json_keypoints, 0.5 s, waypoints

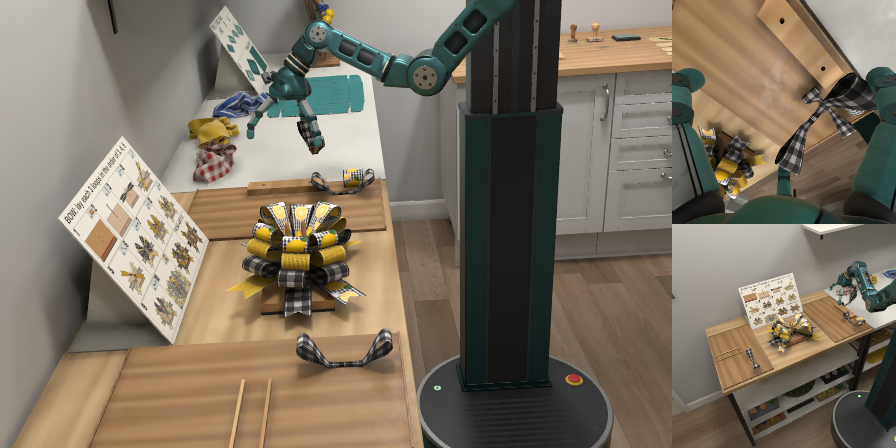R -50 -535 1040, 2 -9 -100, -22 97 -9, 148, tips 0 -95 144, 84 49 144, -85 49 144. Base. Camera 1732 -389 1633, -91 -3 -42, 0 100 -7
{"arm": {"points": [-52.3, -524.8, 1159.4, -32.1, -616.8, 1047.3, -68.6, -453.7, 1032.5], "thumb": [0.0, -94.9, 144.5], "index": [84.4, 48.7, 144.1], "middle": [-84.7, 48.9, 144.5]}, "base": [0.0, 0.0, 0.000]}

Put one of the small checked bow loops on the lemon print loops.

{"arm": {"points": [-74.8, -536.7, 1179.8, -71.5, -639.4, 1075.5, -75.9, -474.1, 1047.4], "thumb": [0.0, -94.8, 144.3], "index": [76.4, 44.7, 148.2], "middle": [-77.1, 44.1, 148.6]}}
